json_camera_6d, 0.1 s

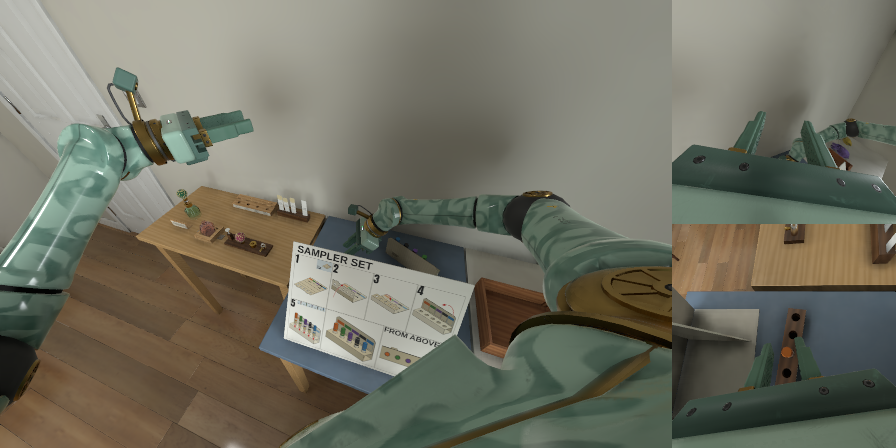R 37 82 734, -58 56 59, 5 -70 71, 30. L -175 -188 414, 85 -40 35, 53 56 -63, 50. Base. Head -28 45. Camera 697, 0 -71 -71
{"right": {"position": [0.037, 0.082, 0.734], "rotation": [-0.812, -0.445, -0.379, 0.051, -0.700, 0.712], "gripper": 0.030}, "left": {"position": [-0.175, -0.188, 0.414], "rotation": [-0.055, -0.724, -0.687, 0.531, 0.562, -0.634], "gripper": 0.050}, "base": [0.000, 0.000, 0.000], "head": [-0.488, 0.785]}

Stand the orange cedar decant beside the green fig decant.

{"right": {"position": [0.037, 0.099, 0.751], "rotation": [-0.811, -0.448, -0.375, 0.061, -0.703, 0.709], "gripper": 0.030}, "left": {"position": [-0.175, -0.188, 0.414], "rotation": [-0.055, -0.724, -0.687, 0.531, 0.562, -0.634], "gripper": 0.050}, "base": [0.000, 0.000, 0.000], "head": [-0.487, 0.785]}
